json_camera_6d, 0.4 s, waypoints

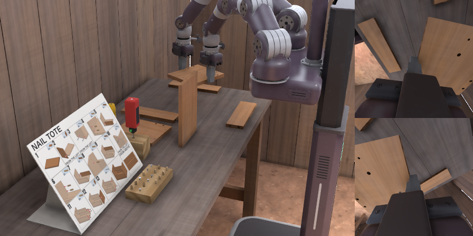R 22 -229 2280, -3 90 44, -67 -35 65, 0. L 148 -171 2157, 2 92 40, -67 -28 68, 0. Base. Camera 1663, 0 -91 -42
{"right": {"position": [0.022, -0.229, 2.280], "rotation": [-0.737, 0.280, -0.615, -0.675, -0.347, 0.651], "gripper": 0.000}, "left": {"position": [0.148, -0.171, 2.157], "rotation": [-0.738, 0.281, -0.613, -0.674, -0.284, 0.682], "gripper": 0.000}, "base": [0.000, 0.000, 0.000]}

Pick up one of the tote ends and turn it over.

{"right": {"position": [0.028, -0.224, 2.275], "rotation": [-0.728, 0.287, -0.622, -0.685, -0.313, 0.658], "gripper": 0.000}, "left": {"position": [0.143, -0.179, 2.163], "rotation": [-0.734, 0.288, -0.616, -0.680, -0.315, 0.662], "gripper": 0.000}, "base": [0.000, 0.000, 0.000]}
